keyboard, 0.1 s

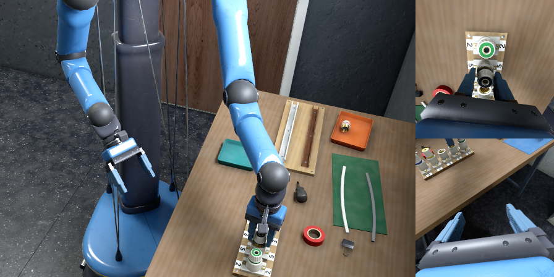R -126 1079 1111, 53 65 -55, -71 -3 -71, 94. L 226 1083 927, 0 100 0, -91 0 41, 41. Base. Camera 1959, 5 63 78, 100 -8 0

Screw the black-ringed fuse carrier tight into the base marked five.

L> x40
